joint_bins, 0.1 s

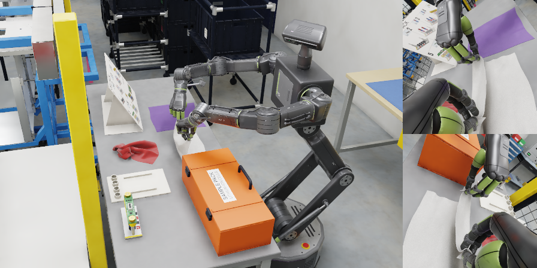R joints 73 34 -64 79 90 -70 -31, 567 -113 111, 1 0 -100, 37 93 0, 0, tips 16 43 122, 24 55 124, 7 55 124, -10 43 56, -22 42 51. L joints 99 28 -107 78 116 -44 -26, 567 45 115, 0 -1 -100, -41 91 -1, 0, tips 16 -44 122, 24 -56 124, 6 -56 124, -10 -43 56, -22 -42 51. Torso joints 417. Base. Camera 965 1687 1257, -22 -80 -55, -97 25 3

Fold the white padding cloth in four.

127 129 128 130 128 128 128 0 128 128 128 128 128 128 128 128 128 128 128 128 128 128 128 128 128 127 130 127 129 130 0 128 128 128 128 128 128 128 128 128 128 128 128 128 128 128 128 128 128 128
